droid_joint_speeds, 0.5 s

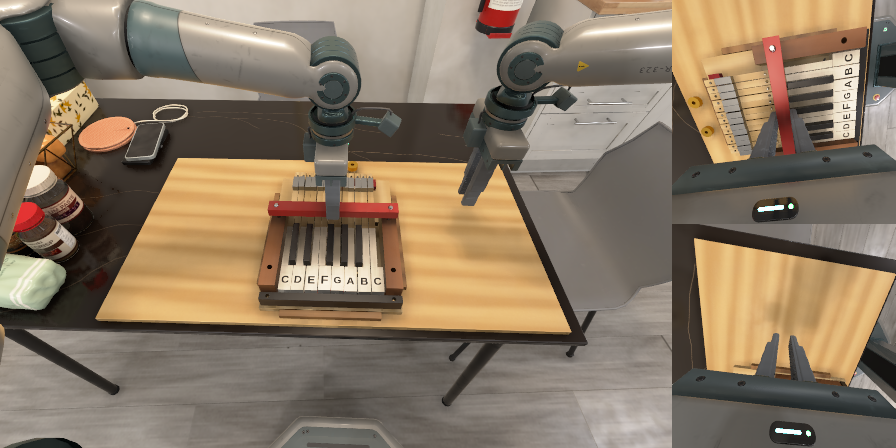R joints 111 42 -118 109 -79 72 -29, 577 -238 112, 0 0 -100, -100 -1 0, 19. L joints 100 19 -103 106 97 -78 -4, 544 22 102, 0 0 -100, -100 0 0, 23. Torso joints 596. Base. Head 2 51. Camera 132 1 565, 62 2 -78, 4 -100 0

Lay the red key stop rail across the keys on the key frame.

[0.00, 0.00, 0.00, 0.00, 0.00, 0.00, 0.00, 0.85, -0.02, -0.02, -0.05, -0.02, -0.02, 0.05, 0.00, 1.00, -0.003, 0.000, 0.000, 0.000, 0.00, 0.00]
